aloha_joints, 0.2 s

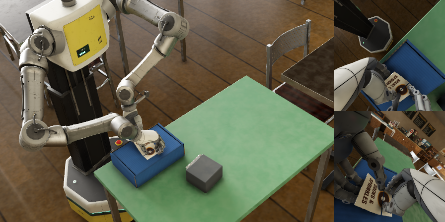R joints 46 53 -75 115 48 -40 17, 555 -117 96, 0 0 -100, 49 87 0, 30, tips 15 27 134, 25 74 135, 7 73 135, -11 74 131. L joints 93 15 -119 115 46 -50 -58, 494 -107 123, 74 -32 -59, 58 -13 80, 28, tips 15 -29 134, 25 -74 135, 6 -73 135, -11 -73 132. Torso joints 840. Base. Camera 1500 -996 1536, -50 53 -69, 77 63 -8
[1.630, 0.258, -2.073, 2.015, 0.802, -0.880, -1.008, 0.27, 0.015, -0.029, 0.134, 0.025, -0.074, 0.135, 0.006, -0.073, 0.135, -0.011, -0.073, 0.132, 0.806, 0.932, -1.301, 1.999, 0.843, -0.702, 0.295, 0.29, 0.015, 0.027, 0.134, 0.025, 0.074, 0.135, 0.007, 0.073, 0.135, -0.011, 0.074, 0.131, 0.840, 0.000, 0.000, 0.000]

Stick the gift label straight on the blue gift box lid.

[1.629, 0.258, -2.072, 2.025, 0.795, -0.888, -0.999, 0.27, 0.015, -0.029, 0.134, 0.025, -0.073, 0.135, 0.006, -0.073, 0.135, -0.011, -0.073, 0.132, 0.805, 0.931, -1.302, 1.994, 0.845, -0.698, 0.292, 0.29, 0.014, 0.028, 0.134, 0.025, 0.073, 0.135, 0.007, 0.075, 0.136, -0.011, 0.074, 0.131, 0.839, 0.000, 0.000, 0.000]
